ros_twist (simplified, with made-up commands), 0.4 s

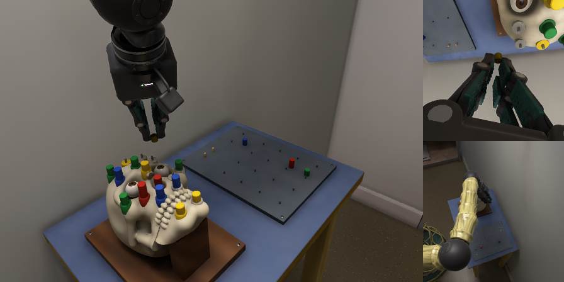R 663 88 176, 41 -13 -90, 29 96 -1, 10. Camera 240 244 414, 71 -46 -54, -57 -82 -5

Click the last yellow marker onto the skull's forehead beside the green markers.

twist: {linear: {x: -0.031, y: 0.125, z: 0.013}, angular: {x: 0.01, y: 0.00, z: -0.03}}
gripper: {position: 0.000}
